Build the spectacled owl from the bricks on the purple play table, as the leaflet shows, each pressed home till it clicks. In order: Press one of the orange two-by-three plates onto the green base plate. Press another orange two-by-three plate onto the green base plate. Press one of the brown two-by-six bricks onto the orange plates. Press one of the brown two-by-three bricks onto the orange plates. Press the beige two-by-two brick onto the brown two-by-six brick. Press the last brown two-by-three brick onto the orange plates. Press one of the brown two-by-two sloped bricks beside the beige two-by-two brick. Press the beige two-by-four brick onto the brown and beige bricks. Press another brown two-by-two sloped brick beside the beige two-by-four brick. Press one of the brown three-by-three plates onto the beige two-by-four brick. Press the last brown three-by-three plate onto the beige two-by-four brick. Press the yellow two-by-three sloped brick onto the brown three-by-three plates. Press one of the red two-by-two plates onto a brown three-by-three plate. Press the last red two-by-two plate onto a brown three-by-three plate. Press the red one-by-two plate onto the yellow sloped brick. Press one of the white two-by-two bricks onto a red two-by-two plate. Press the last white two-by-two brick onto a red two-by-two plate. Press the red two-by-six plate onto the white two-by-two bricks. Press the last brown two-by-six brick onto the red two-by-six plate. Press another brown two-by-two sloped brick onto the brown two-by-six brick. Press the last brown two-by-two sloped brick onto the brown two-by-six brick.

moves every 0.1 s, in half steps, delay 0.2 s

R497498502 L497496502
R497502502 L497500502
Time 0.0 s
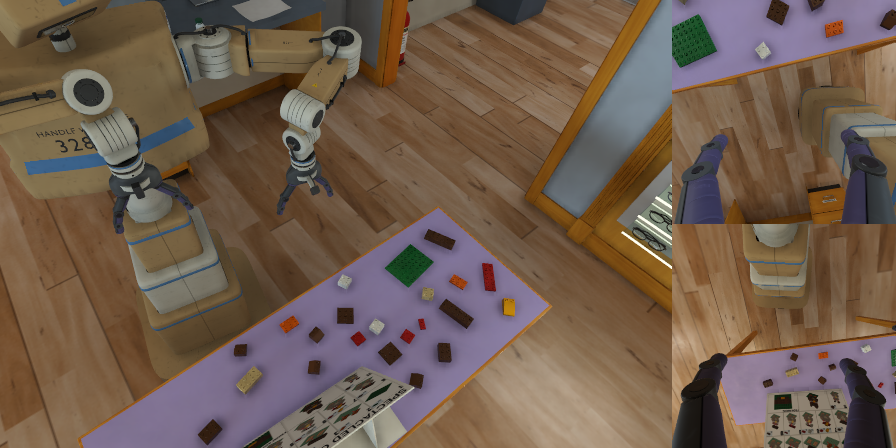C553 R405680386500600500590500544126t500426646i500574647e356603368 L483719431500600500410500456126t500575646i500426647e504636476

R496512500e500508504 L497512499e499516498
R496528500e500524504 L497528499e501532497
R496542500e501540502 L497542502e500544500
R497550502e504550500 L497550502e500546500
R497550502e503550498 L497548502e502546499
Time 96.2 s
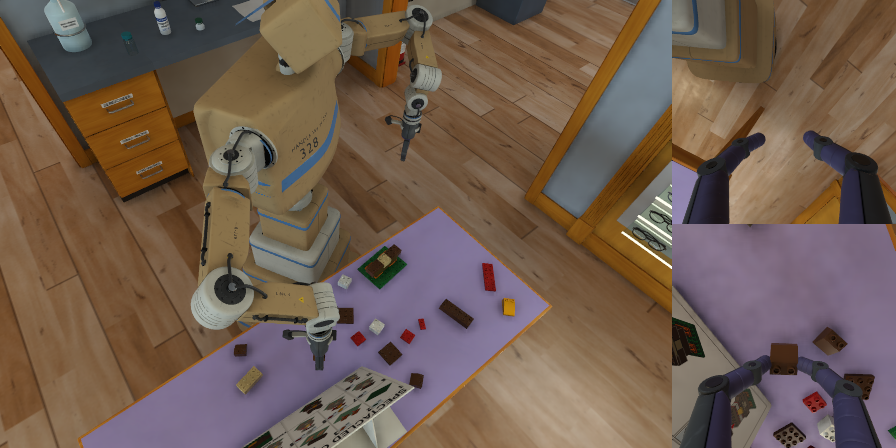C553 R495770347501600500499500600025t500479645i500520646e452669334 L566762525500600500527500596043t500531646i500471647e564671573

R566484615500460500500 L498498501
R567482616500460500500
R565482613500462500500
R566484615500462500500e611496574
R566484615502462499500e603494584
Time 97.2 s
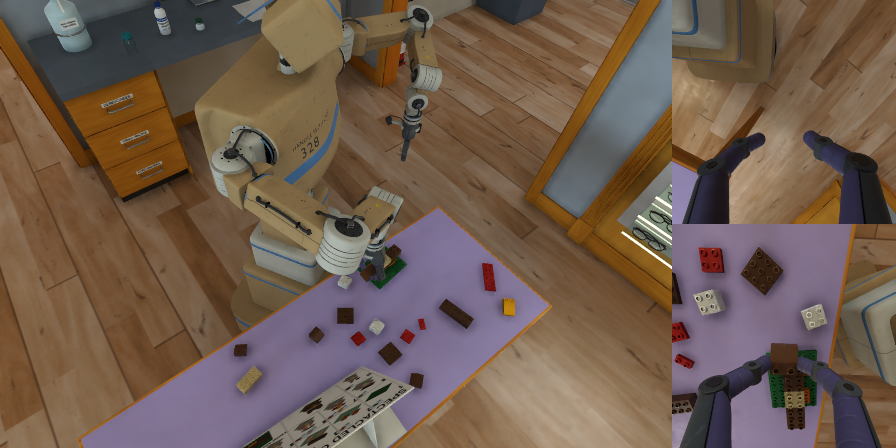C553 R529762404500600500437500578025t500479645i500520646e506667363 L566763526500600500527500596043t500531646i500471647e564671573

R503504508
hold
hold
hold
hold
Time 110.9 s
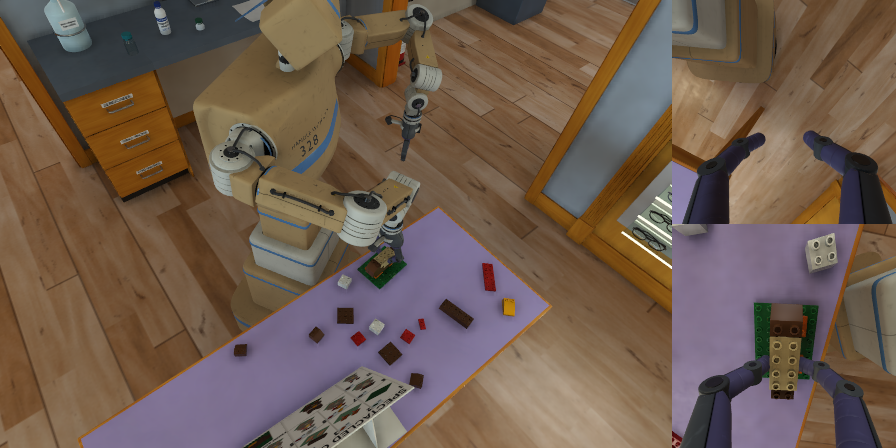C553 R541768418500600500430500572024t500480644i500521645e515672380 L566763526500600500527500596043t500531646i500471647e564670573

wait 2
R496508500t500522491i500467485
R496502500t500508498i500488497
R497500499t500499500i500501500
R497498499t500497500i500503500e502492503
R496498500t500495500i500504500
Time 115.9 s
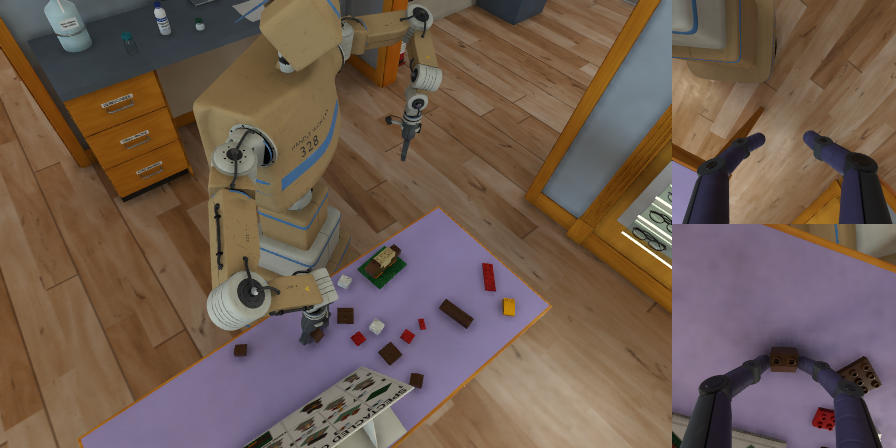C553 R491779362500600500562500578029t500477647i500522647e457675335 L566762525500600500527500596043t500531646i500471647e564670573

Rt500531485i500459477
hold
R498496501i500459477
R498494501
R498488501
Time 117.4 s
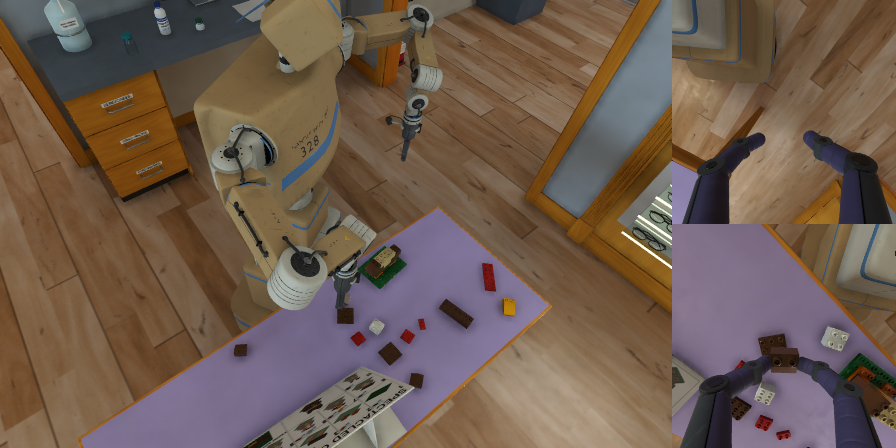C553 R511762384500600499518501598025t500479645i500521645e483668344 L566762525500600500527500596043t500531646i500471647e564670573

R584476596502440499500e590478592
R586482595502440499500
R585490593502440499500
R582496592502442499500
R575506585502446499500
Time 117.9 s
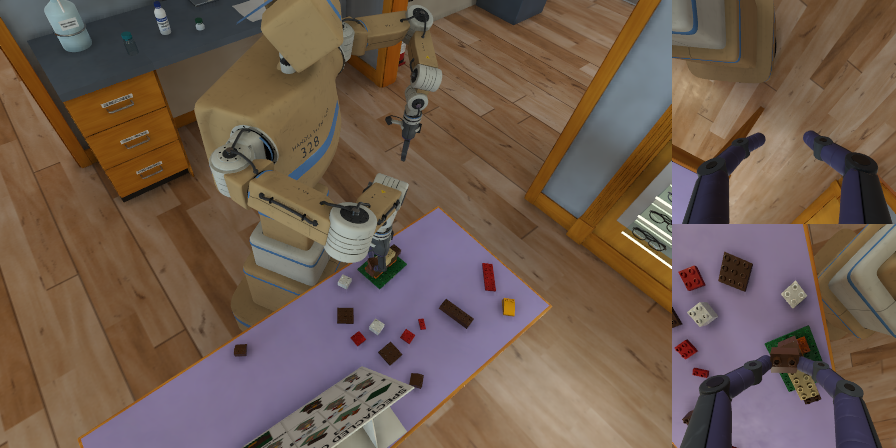C553 R534757409500600500464500593025t500479645i500521645e508663366 L566763526500600500527500596043t500531646i500471647e564671573

R564516571501454497500
R540526544501472497500
R517530520501486497500
R504524502
R499510498
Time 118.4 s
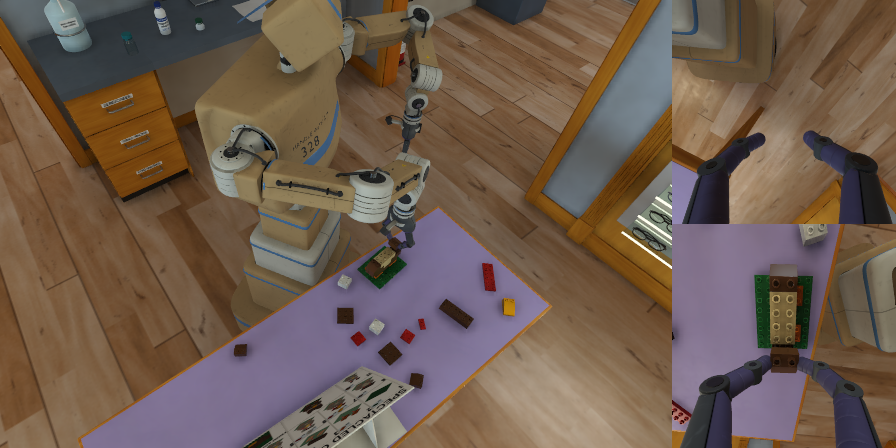C553 R550761427499600500432499573025t500479645i500521645e518665390 L566763526500600500527500596043t500531646i500471647e564671573

R498502497499502498500
hold
hold
hold
hold
hold
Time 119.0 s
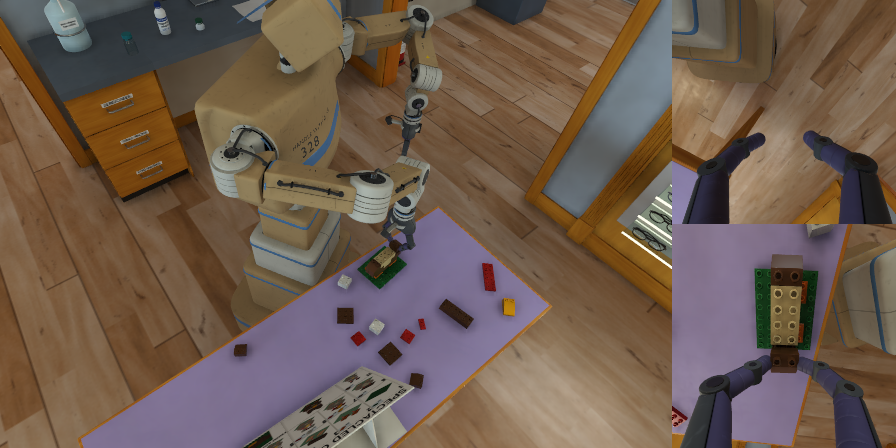C553 R550763427500600500431500572025t500479645i500521645e518667392 L566763526500600500527500596043t500531646i500471647e564671573

R495498496
hold
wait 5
R495498496500498500500
R492500495
R492502495
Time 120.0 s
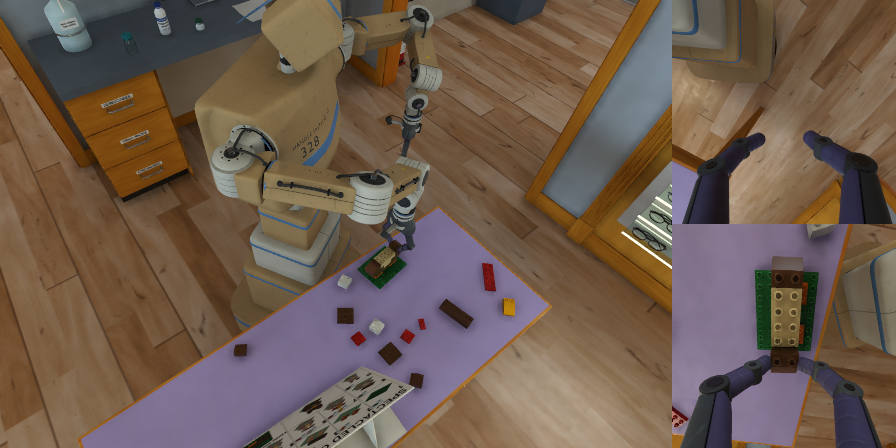C553 R550763427500600500431500573025t500479645i500521645e518667391 L566763526500600500527500596043t500531646i500471647e564671573

R495504496
R496504498
R497504499
R497506499
R497508499
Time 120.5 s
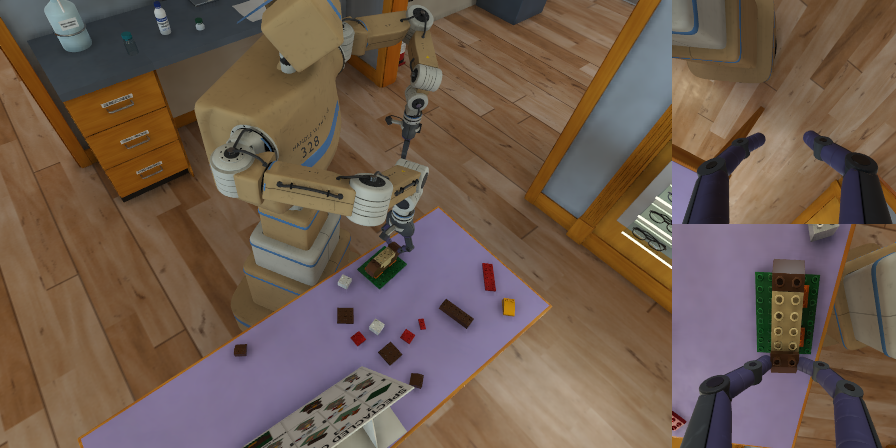C553 R549765426500600500430500572025t500479645i500521645e518668391 L566763526500600500527500596043t500531646i500471647e564671573

R497508499
R497510499
R497512499
R497512499
R496510500
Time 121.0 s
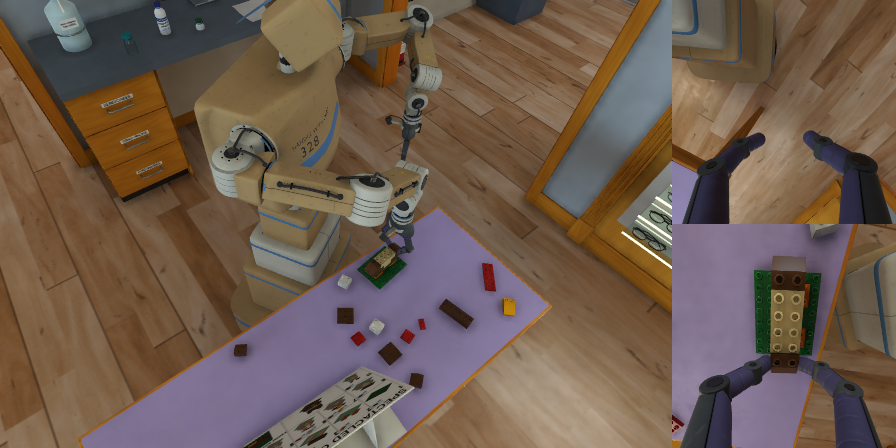C553 R549766426500600500431500572024t500480645i500521645e518669391 L566762526500600500527500596043t500531646i500471647e564671573

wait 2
R497504499t500515495i500477492
R497500499t500501500i500499500
R497498499t500498500i500502500
R496498500t500496500i500503500
Rt500493500i500506500
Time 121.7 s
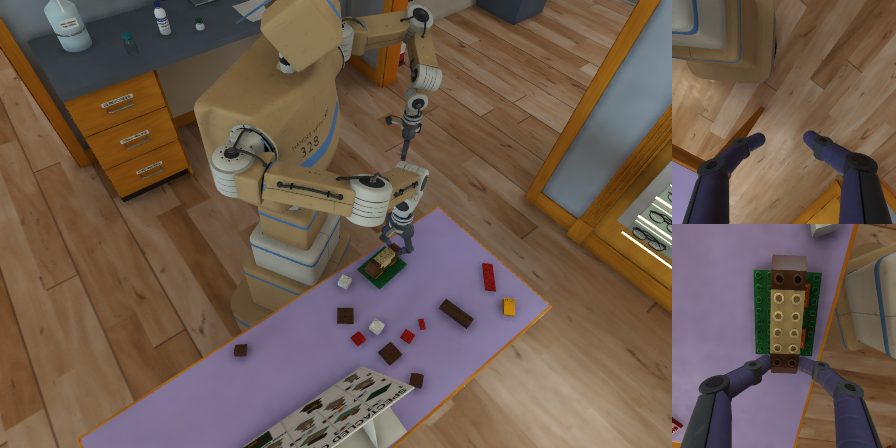C553 R549767426500600500431500572026t500479645i500521645e518670391 L566763525500600500527500596043t500531646i500471647e564671573

R497496499t500492501i500507501
R497494499i500505501
R497490499t500498501
R496478498
R496466498e503474501
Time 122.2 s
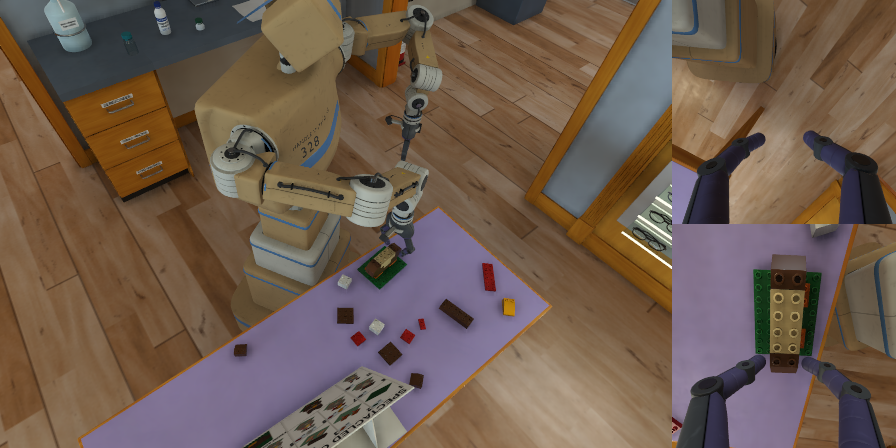C553 R549766426500600500430500572042t500470646i500529646e518670391 L566762526500600500527500596043t500531646i500471647e564671573

R497464499
R497468499
R497480499
hold
R497496499
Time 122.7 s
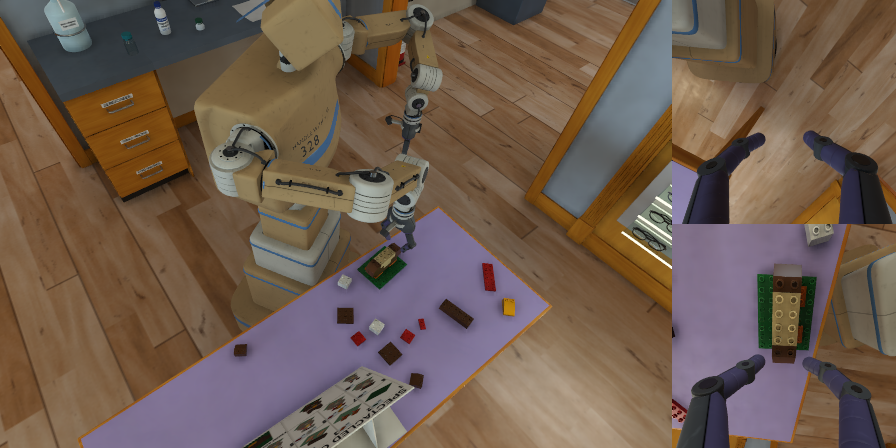C553 R549760426500600500430500572043t500470646i500529647e518664390 L566763526500600500527500596043t500531646i500471647e564670573

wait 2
Rt500497501i500503501
Rt500487503i500513503
Rt500473503i500529503
Rt500461499i500538500
Rt500468497i500533497
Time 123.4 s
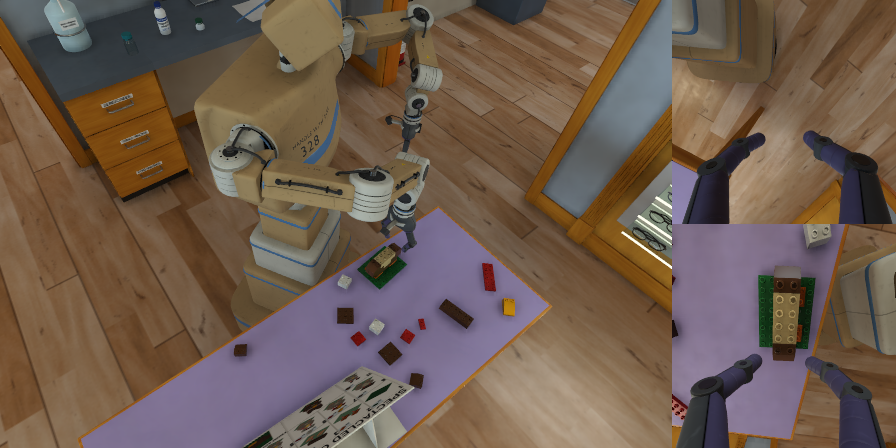C553 R549759426500600500431500572057t500462648i500536649e518664390 L566762526500600500527500596043t500531646i500471647e564670573

hold
hold
hold
hold
R494496494t500512500i500488500
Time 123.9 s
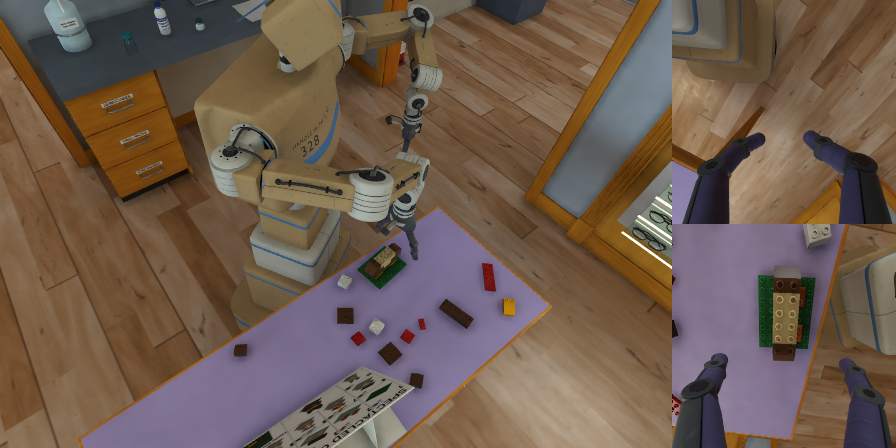C553 R549759426500600500431500572126t500426646i500573647e518664390 L566762526500600500527500596043t500531646i500471647e564670573

R488494489500504500500
R471490466500512500500t500511499i500489499
R454488442500522500500t500507499i500490499
R436488418500530500500t500506500i500489500
R426492405500536500500t500505500i500488500
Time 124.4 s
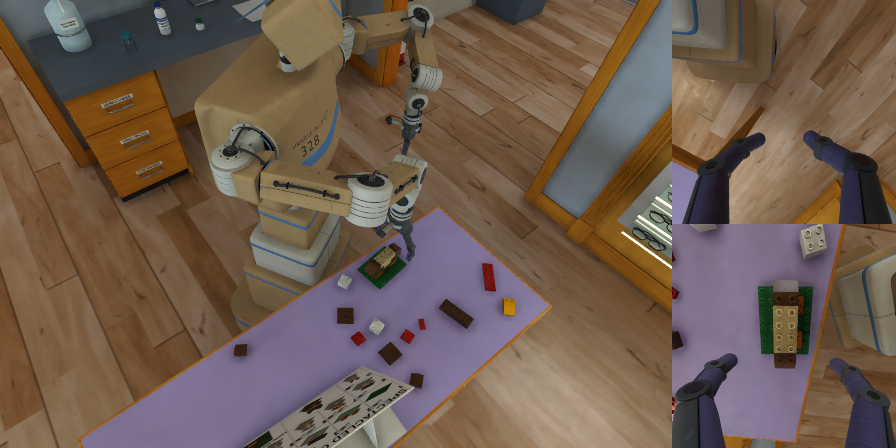C553 R546758421500600499435500576106t500438646i500561647e517663386 L566763526500600499527501596043t500531646i500471647e564670573

R420498397500540500500t500506500i500488500
R418508398501542502500t500507500i500488496e432502404
R423522402501544502500t500508500i500488491
R424538403500546500500t500508500
R430552409500544500500t500508497i500496493
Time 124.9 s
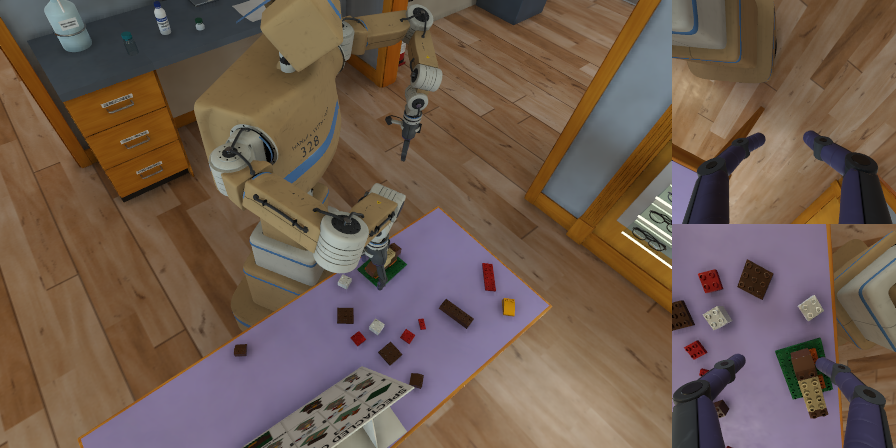C553 R527758397501600500464500593078t500448646i500543645e503663360 L566763525500600500527500596043t500531646i500471647e564670573

R436560418499542503500t500508494i500497494
R451554438500532500500t500508491
R466544458500522500500
R484526479t500504494
R494512494t500503496
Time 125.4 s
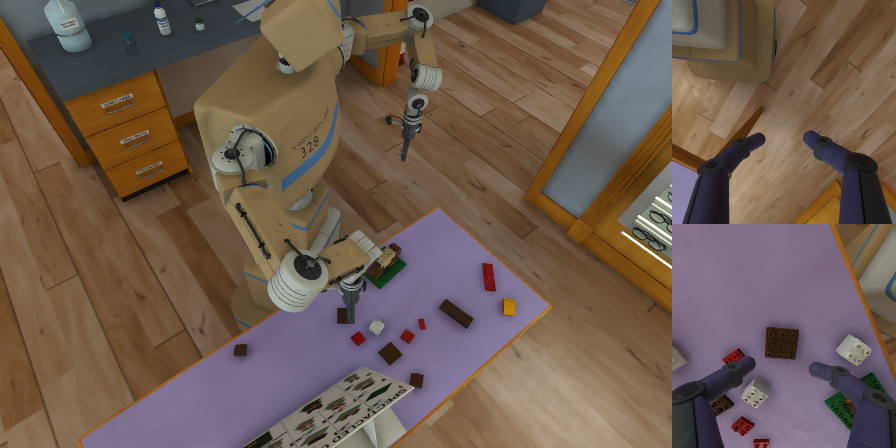C553 R512772377500600500498500600056t500461639i500534634e484671344 L566762525500600500527500596043t500531646i500471647e564671573

Rt500502497
Rt500502502i500495499
Rt500498502i500500499
Rt500501499i500499500
Ri500502501
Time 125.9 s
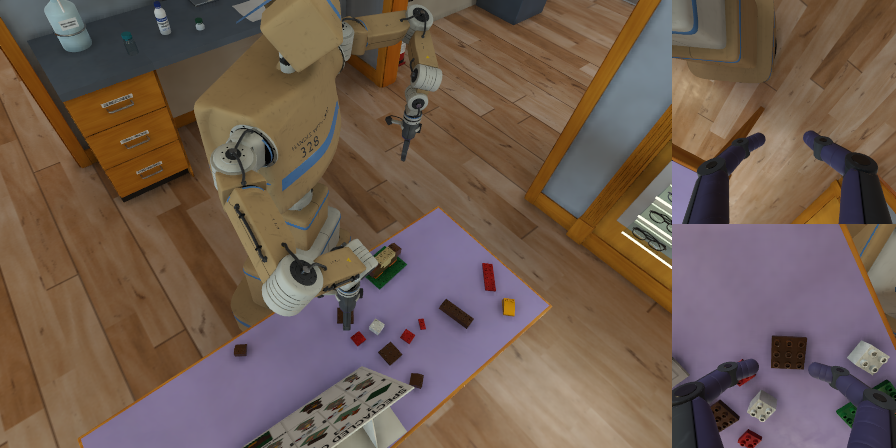C553 R511774375500600500500500600051t500465636i500532633e481674343 L566762525500600500527500596043t500531646i500471647e564671573

Rt500501497
R499498503i500501500
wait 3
R499498503500502500500
R499502506
R498516508
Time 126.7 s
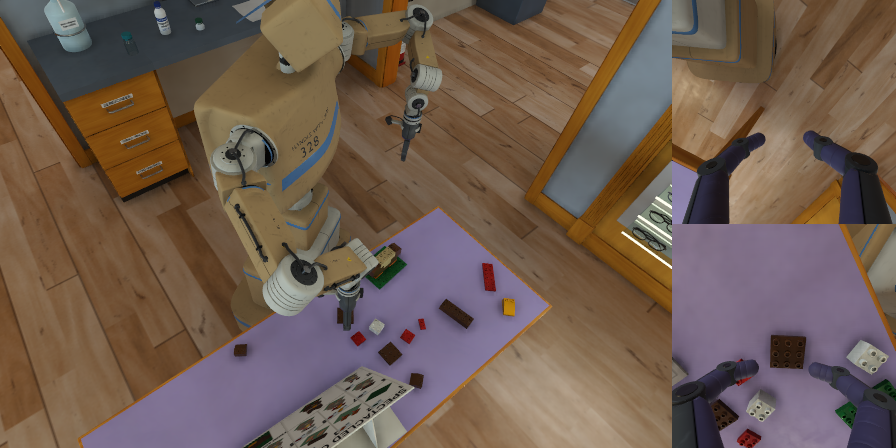C553 R511774375500600500500500600052t500465633i500534633e481674343 L566762525500600500527500596043t500531646i500471647e564671573

R498528508
R498534504
R498534501e509518511
R500524500
R500512500t500504497i500496497
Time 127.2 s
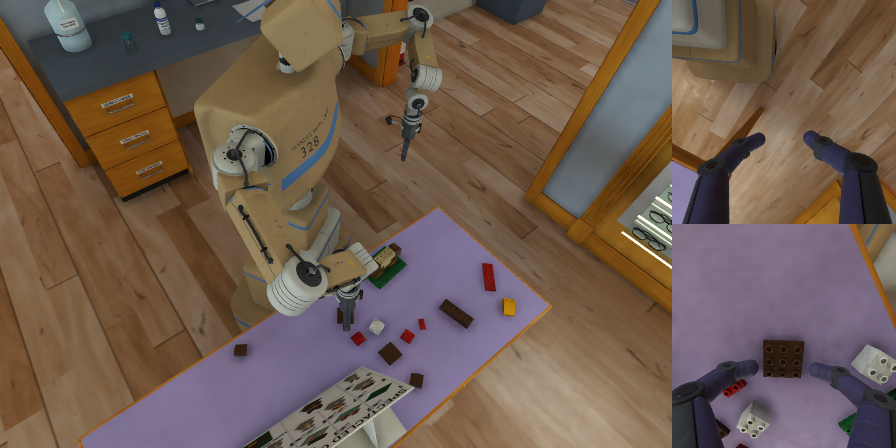C553 R511781377500600500501500600052t500465633i500534633e483677344 L566762525500600500527500596043t500531646i500471647e564671573

R497506499t500505499i500492498
Rt500504498i500496498
R498500501t500502499i500497499
Rt500501500i500494497
hold
R497498499i500494498
Rt500502499
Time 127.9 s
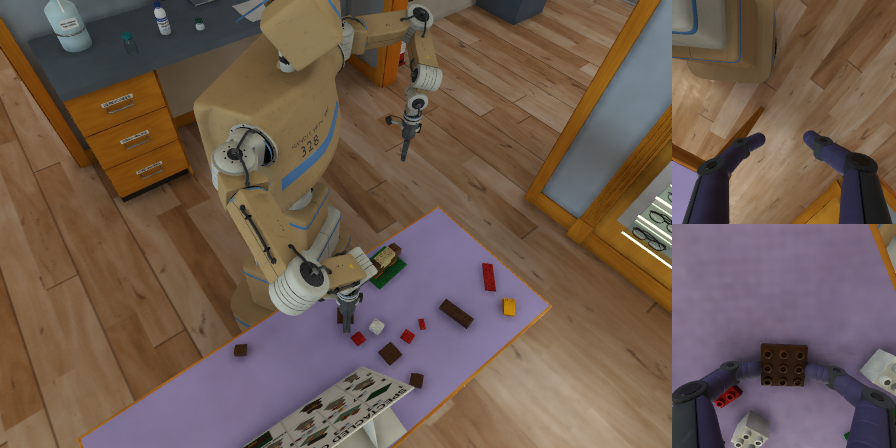C553 R512784377500600500501500600042t500469631i500528630e484679346 L566762525500600500527500596043t500531646i500471647e564670573

Ri500496500
hold
R497496499
R498490501
R500468504500498500500t500504498i500494499
R506444513500494500500t500505498i500493499
R521428537500480500500t500506498i500492498
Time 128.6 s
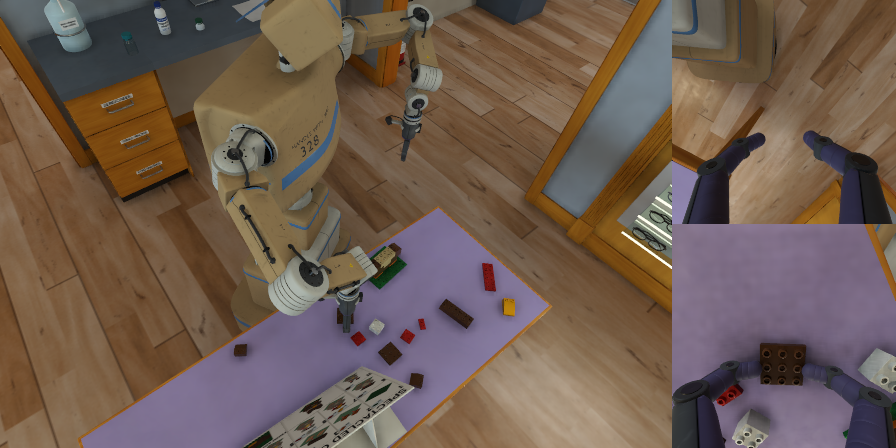C553 R512783377500600500501500600041t500469631i500526631e484679345 L566762525500600500527500596043t500531646i500471647e564670573

R540426562500464500500t500506498i500490497
R557432587498452501500t500507498i500489496
R567442602498446501500t500508497i500488495e594464578
R574456612500446500500i500488495e597466597
R576470613500448500500t500505499i500492498e586478606
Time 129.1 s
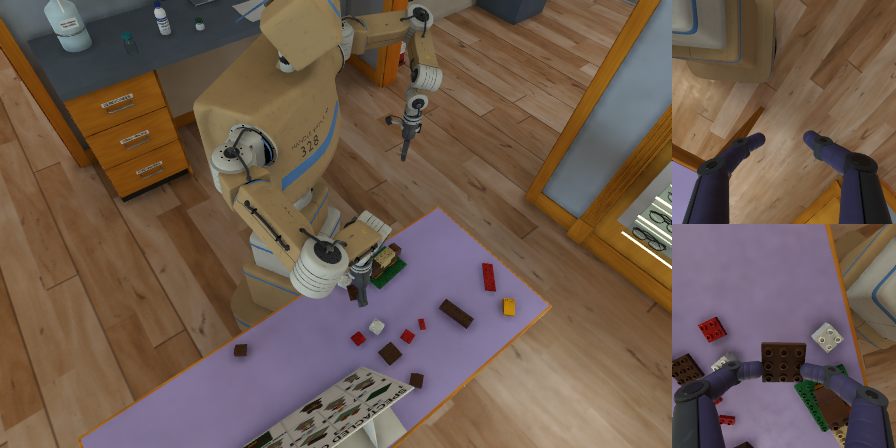C553 R521766391500600500473500596030t500474629i500521629e493670351 L566762525500600500527500596043t500531646i500471647e564670573

R494498494500502500500t500501502i500500503e499500498
Rt500501502i500500504e462510451
Rt500503502i500499503
Rt500505501i500497502
Rt500506500i500496500
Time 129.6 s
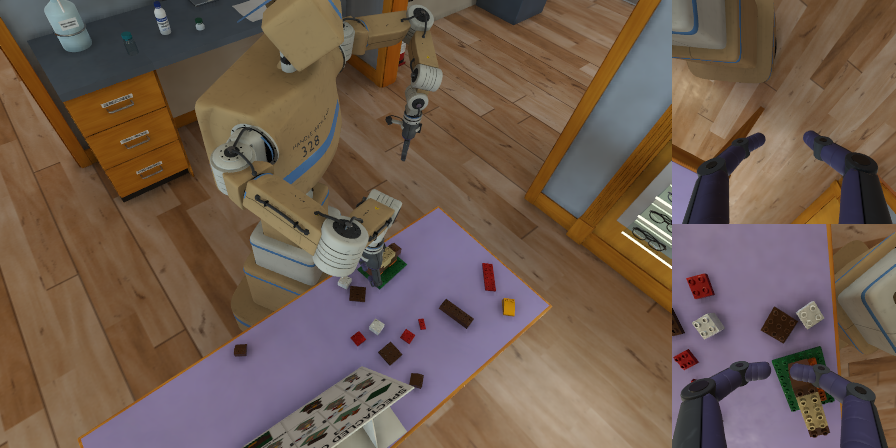C553 R526763399500600500460500592019t500479629i500514630e503667360 L566762525500600500527500596043t500531646i500471647e564671573

Rt500505500i500495500
R497498499t500505500i500495500
Rt500495500i500509500
Rt500482501i500523500
Rt500479503i500525503
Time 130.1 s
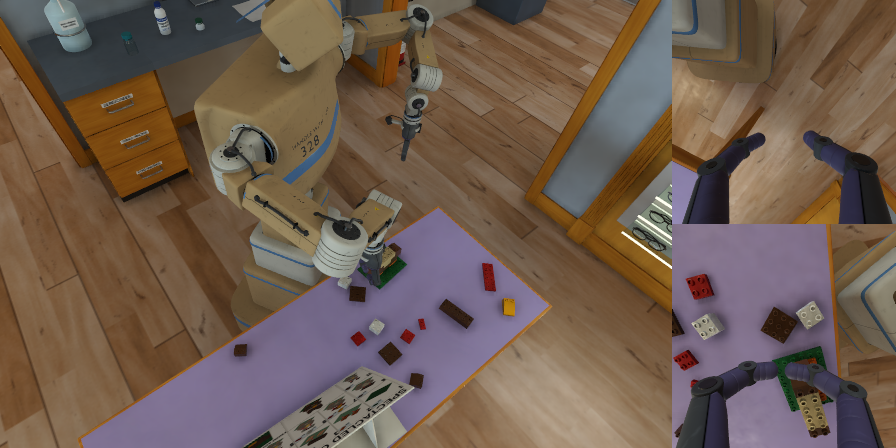C553 R526763399500600500461500592005t500487630i500508631e503667360 L566763526500600500527500596043t500531646i500471647e564670573

hold
hold
hold
hold
hold
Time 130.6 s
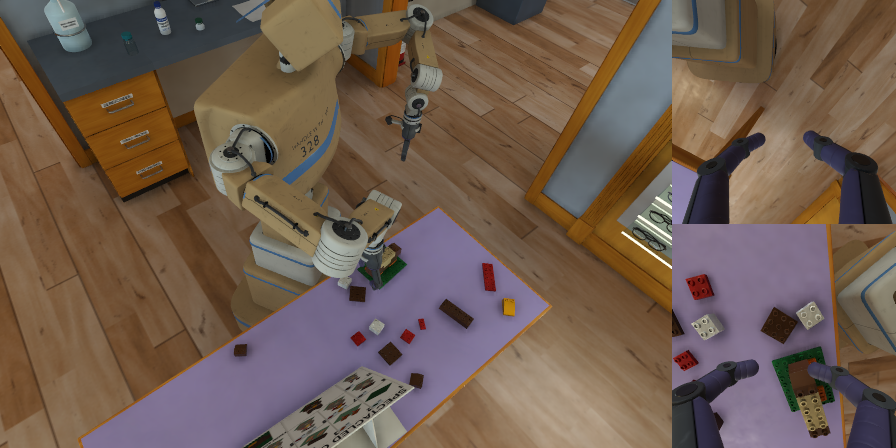C553 R526763399500600500461500592052t500465633i500533634e503667360 L566762525500600500527500596043t500531646i500471647e564670573

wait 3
R497498499500502500500
R495496496500508500500
R490492492500524500500
R484490486500540500500
R477490482500554500500
R474494478500560500500
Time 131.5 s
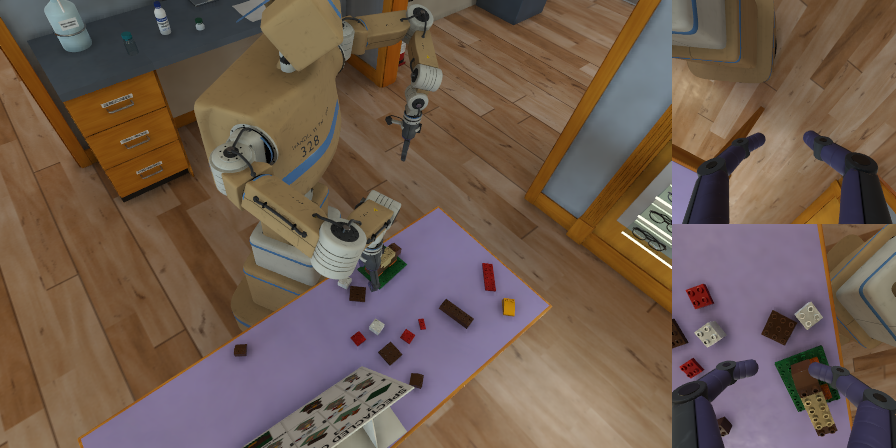C553 R525762398500600500471500596052t500465633i500534634e502667359 L566763526500600500527500596043t500531646i500471647e564670573

R480502484502548499500
R487508491500528500500
R492508495500514500500
R496504498
hold
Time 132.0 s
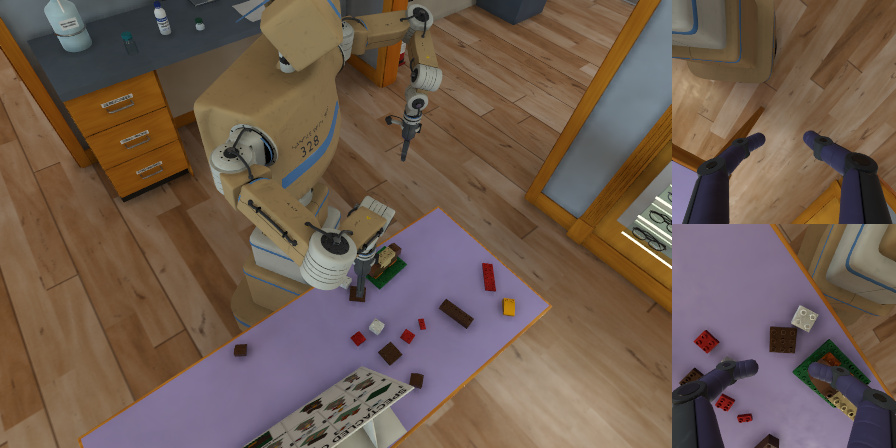C553 R521763395500600500510500600052t500465633i500534634e497669354 L566762525500600500527500596043t500531646i500471647e564670573

hold
hold
R497502499
R496508498
R494526499
R494544499e505522508
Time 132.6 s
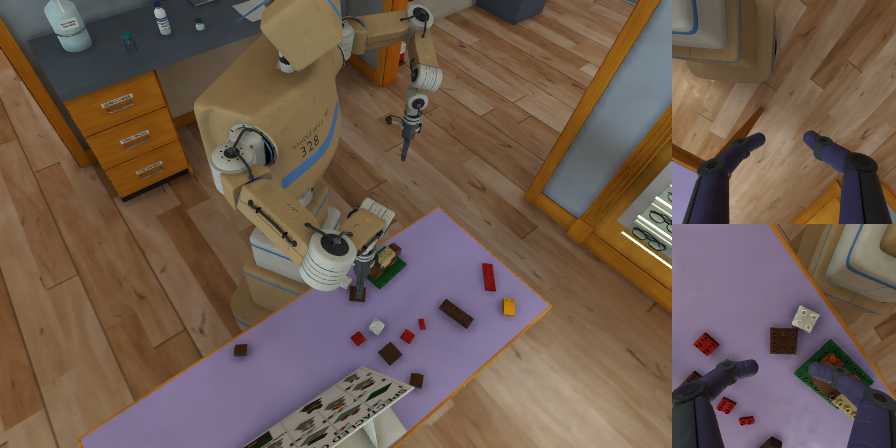C553 R521764394500600500510500599052t500465633i500534634e497669354 L566762525500600500527500596043t500531646i500471647e564670573

R496556498e504534510
R497558499e501540509
R497558499
R497554499
R499538498
